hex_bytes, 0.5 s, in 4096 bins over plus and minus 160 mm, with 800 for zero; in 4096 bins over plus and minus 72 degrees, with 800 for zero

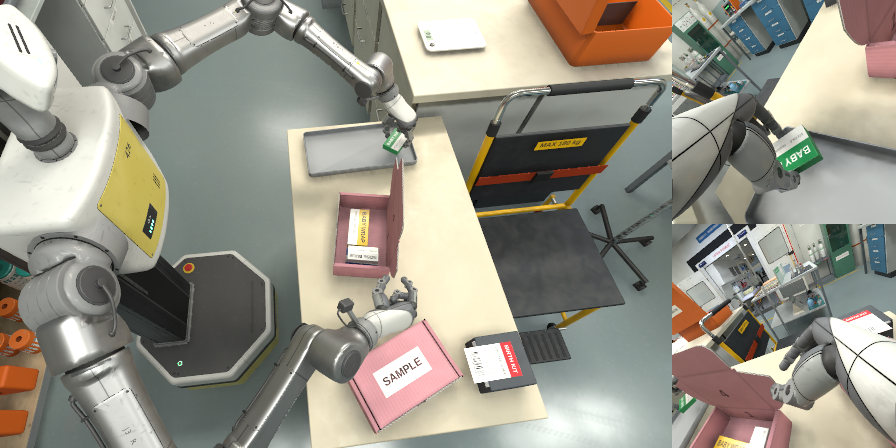R 135 777 283, 11 47 88, 99 0 -13, 12, tips 15 31 134, 17 70 135, 6 47 80, -11 44 72. L 198 895 800, 0 100 0, -84 0 55, 32, tips 13 -16 134, 16 -81 135, 7 -47 71, -11 -45 63. Base. Camera 1728, 0 88 48, 100 0 0

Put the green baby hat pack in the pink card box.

7FF7FB7F7800800800E20800800800800800800800800800800800800D3F8E36C17F88056FBD588008008008008008008007EE7EA8007ED7F6800800800
